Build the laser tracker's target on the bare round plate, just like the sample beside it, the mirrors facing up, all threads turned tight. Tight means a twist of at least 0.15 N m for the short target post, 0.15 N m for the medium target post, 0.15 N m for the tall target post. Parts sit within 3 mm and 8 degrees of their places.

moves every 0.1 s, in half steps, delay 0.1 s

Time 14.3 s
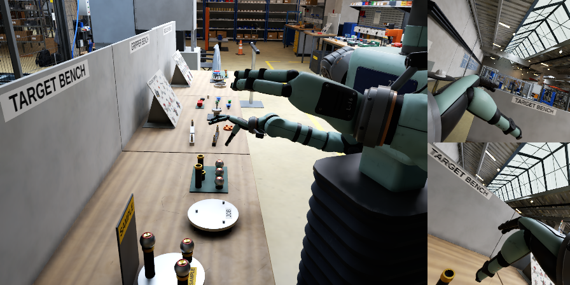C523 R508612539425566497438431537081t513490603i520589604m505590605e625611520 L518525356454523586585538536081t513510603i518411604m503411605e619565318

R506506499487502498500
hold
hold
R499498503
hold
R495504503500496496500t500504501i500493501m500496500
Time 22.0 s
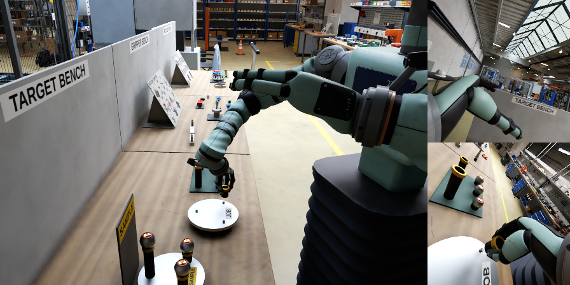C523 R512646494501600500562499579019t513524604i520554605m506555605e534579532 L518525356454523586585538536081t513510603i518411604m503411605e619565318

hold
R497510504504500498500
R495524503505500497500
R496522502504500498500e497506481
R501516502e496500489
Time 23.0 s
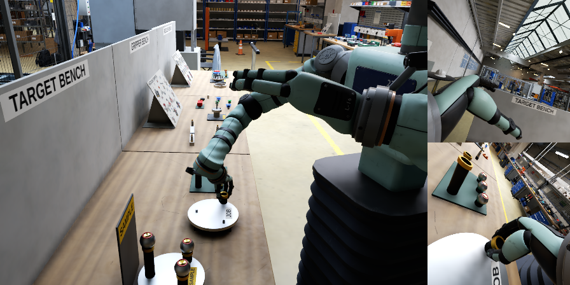C523 R511653494502600502562497579019t513524604i520554605m506555605e534582528 L518525356454523586585538536081t513510603i518411604m503411605e619565318

hold
R501498502500504500500t502512497i499494498m499493497
R501498502500526500500t502514496i499492498m499491497
R501500502500552500500t502515496
R501498502500580500500
R503498501500604500500m500492497
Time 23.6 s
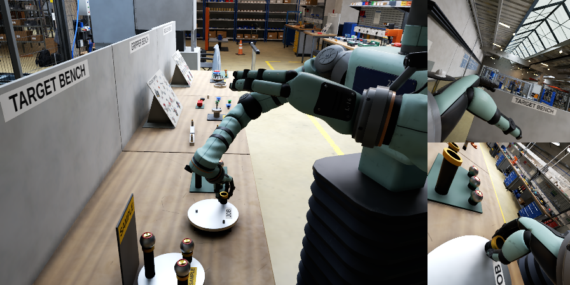C523 R511653494503600502576497565018t514524604i520554605m505555605e534581528 L518525356454523586585538536081t513510603i518411604m503411605e619565318

R502500503498616501500
R502498503498618501500
R504498503500616500500
R503500501500616500500
R501498502498616501500
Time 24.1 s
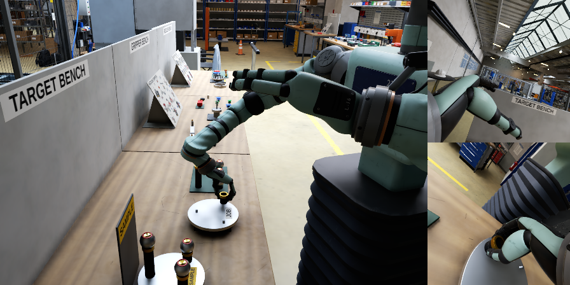C523 R511653494503600499597497474018t514524604i520554605m505554605e539580540 L518525356454523586585538536081t513510603i518411604m503411605e619565318

R503498501498616501500
R503500501498616501500
R501500502499616503500t500515495
R501500502501608502500
R502500504499600503500e549486539
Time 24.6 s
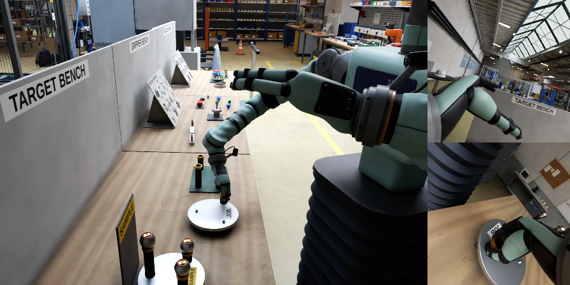C523 R511653494501600498519498402018t514524604i520554605m505554605e558579559 L518525356454523586585538536081t513510603i518411604m503411605e619565318

R504500498496596502500e572530519
R504498495496598502500e606586489
R501498497499604503500
R500498500501612502500e625628408
R500496500502618504500
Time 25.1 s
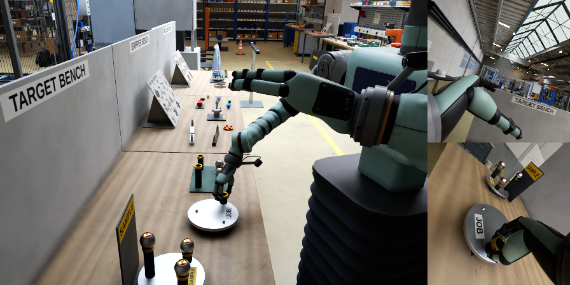C523 R511653494499600497423497436018t512523604i520552605m505554605e580593560 L518525356454523586585538536081t513510603i518411604m503411605e618566318

R498498501504620503500
R499498503504618500500e557578322
R501498502504618500500e511546350
R501498502504618500500e471522386
R499498503503620501500e448510398
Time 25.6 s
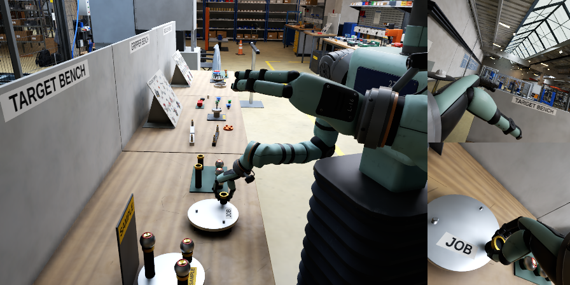C523 R511653494498600500409498542018t512523604i520553605m505554605e599617520 L518525355454522586585538536081t513510603i518411604m503411605e619565318

R501496502503610501500t502509498i499496499m500495498e445502400
R503496501504586500500t500502500i500499500m500499500e453496419
R501496502503546498500t500499500i500501500m500501500e465496465
R501496502502494499500t500499500i500502500m500502500
R502496503501448502500t500498500i500502500m500502500e502500595
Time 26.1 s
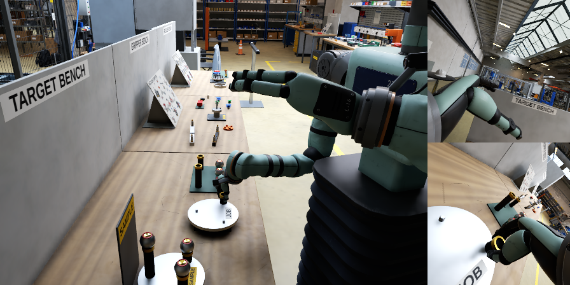C523 R511653494499600502472498596020t512522604i520554605m505556605e587618499 L518525355454523586585537536081t513510603i518411604m503411605e619565318

R500496504501412502500t500498500i500503500m500502500e494484659
R503498505499390498500t500495500i500506500m500504500
R505500504498382497500t501495500m500504500e465426689
R504498503499382498500
R503498501498382496500t500499500
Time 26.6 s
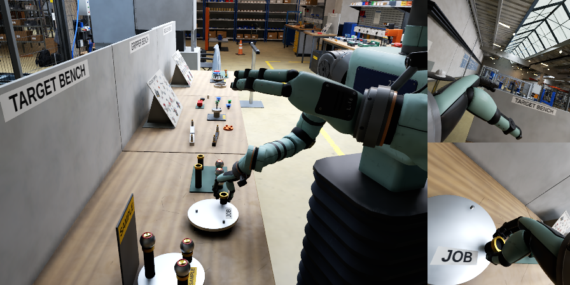C523 R511653494497600502411496545030t512518604i520560605m505560605e583609539 L518525356454523586585538536081t513510603i518411604m503411605e619565318

R501496502498380496500e428364613
R501494502496380497500t500501500
R501494502496392497500e410370543
R499494503497418499500
R498492505497438499500
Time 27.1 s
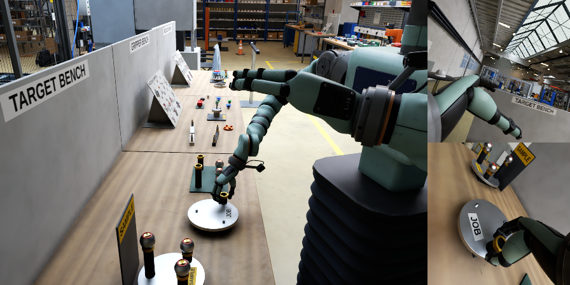C523 R512654494498600500415499448032t513517604i520561605m505561605e563576565 L518525356454523586585538536081t513510603i518411604m503411605e619565318

R501494502497444499500
R502496499499446498500
R501496497499450498500
R496494502500456500500e396410420
R496492505501458502500
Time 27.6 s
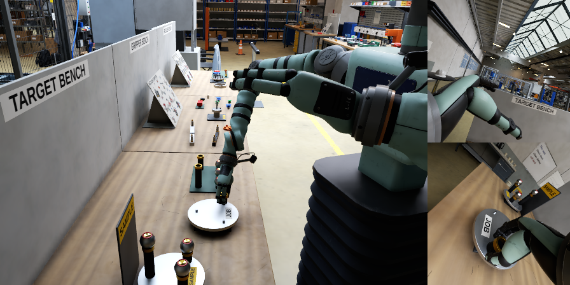C523 R512654494500600498461498408032t513517604i520561605m505561605e541555557 L518525356454523586585538536081t513510603i518411604m503411605e619565318

R499492503502454499500
R501494502502454499500e451470431
R500496500503438501500e462486436
R502498499503408501500e464498431
R503496501502388499500e470510434
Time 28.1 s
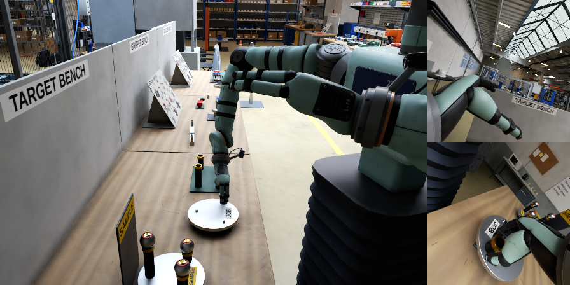C523 R511653494499600498507498400032t513517604i520561605m505561605e526543539 L518525356454523586585538536081t513510603i518411604m503411605e619565318

R503500501502382499500e479526445
R500498500503382501500e483536452
R500498500503382501500e486534450
R500496500503382501500e487524443
R502496499503382501500
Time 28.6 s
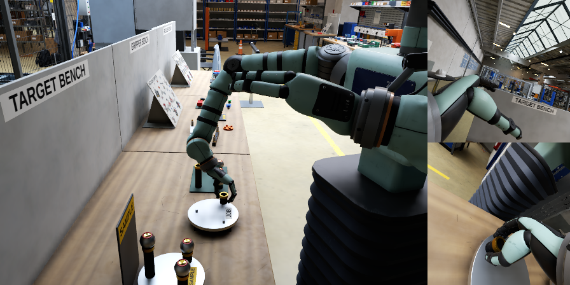C523 R511654495501600498592498460032t513517604i520561605m505561605e520549525 L518525356454523586585537536081t513510603i518411604m503411605e619565318

R502498499501382502500e486504433
R501498497501382502500e492500448
R501498497501394502500t500505500i500495500m500495500
R501498497499418503500e494492464
R501498497500448500500i500495500m500495500
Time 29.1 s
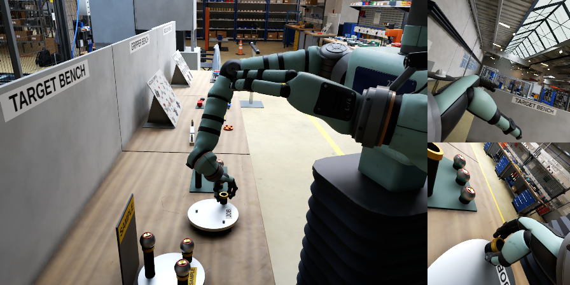C523 R511654495500600500578500562031t513518604i520561605m505561605e517549510 L518525356454523586585538536081t513510603i518411604m503411605e619565318

R502498499500476500500t500499500i500495500m500495500
Ri500495500m500495500
Ri500495500m500495500
Ri500495500m500499500
R502498499500514500500t500501500i499499500m500499499
